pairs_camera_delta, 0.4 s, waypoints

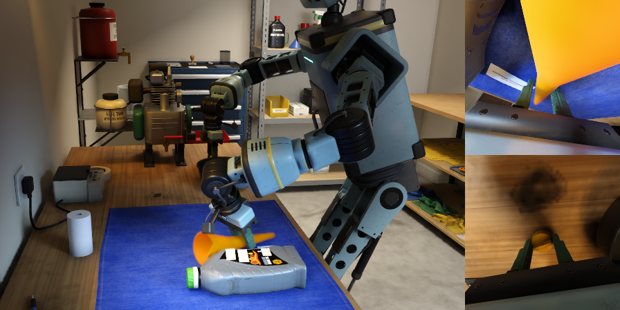R -78 16 1879, -2 96 29, 34 28 -90, 39. L 31 215 1209, 32 77 55, -66 -23 71, 34. Base. Camera 1353, 2 -96 -29

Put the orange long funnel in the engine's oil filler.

R: position x=+0 y=+1 z=+0 rotation rx=-0.1 ry=+0.1 rz=-0.2 grip=-10 | L: position x=+0 y=+0 z=+0 rotation rx=+0.0 ry=+0.0 rz=-0.1 grip=-6 | base forward=+0 left=+0 turn_left=+0.0
